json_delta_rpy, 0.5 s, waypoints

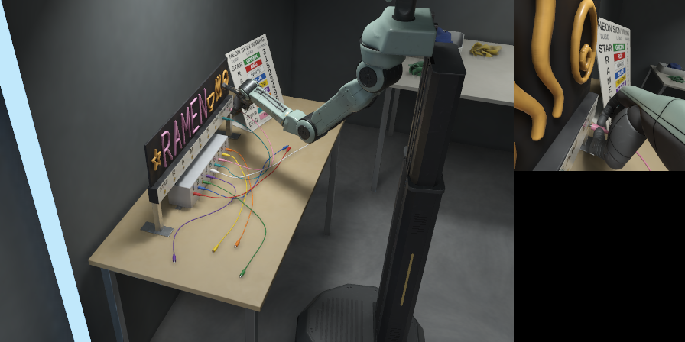R 646 -503 1008, 42 -11 -90, -19 -98 3, 0, tips 23 43 129, 25 66 132, 8 54 76, -14 52 68. Base. Camera 229 1709 2305, 11 -80 -59, -99 -14 0

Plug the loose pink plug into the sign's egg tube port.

{"arm": {"position": {"x": 14.6, "y": -0.3, "z": 2.3}, "rotation": {"roll": -0.1, "pitch": -0.2, "yaw": 0.1}, "thumb": {"thumb_x": 3.4, "thumb_y": 18.9, "thumb_z": -11.2}, "index": {"index_x": 3.9, "index_y": -19.2, "index_z": -12.7}, "middle": {"middle_x": 0.0, "middle_y": 0.0, "middle_z": -0.2}, "ring": {"ring_x": 0.0, "ring_y": 0.1, "ring_z": -0.1}}}
